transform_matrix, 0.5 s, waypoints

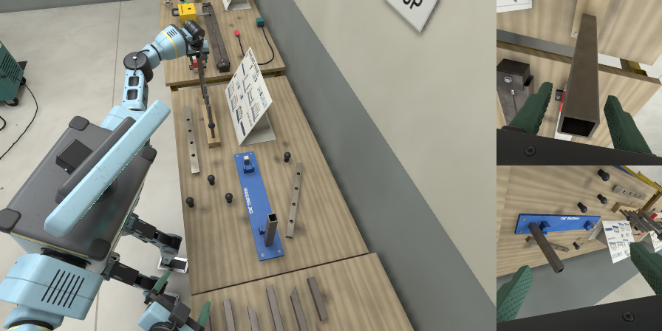R 411 -193 379, -3 76 -65, -85 32 42, 110. L 77 896 216, -13 31 -94, -91 -41 -1, 60. Base. Camera 578 -290 1088, -11 56 -82, 98 20 0
right matrix: -0.527 -0.849 -0.034 0.411 -0.562 0.319 0.763 -0.193 -0.637 0.421 -0.646 0.379; gripper: 0.110
left matrix: 0.388 -0.912 -0.133 0.077 -0.858 -0.410 0.309 0.896 -0.336 -0.006 -0.942 0.216; gripper: 0.060
base: 0.000 0.000 0.000

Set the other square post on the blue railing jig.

right matrix: -0.527 -0.849 -0.034 0.411 -0.563 0.319 0.763 -0.193 -0.637 0.421 -0.646 0.379
left matrix: 0.387 -0.913 -0.131 0.078 -0.859 -0.409 0.308 0.896 -0.335 -0.006 -0.942 0.213; gripper: 0.020
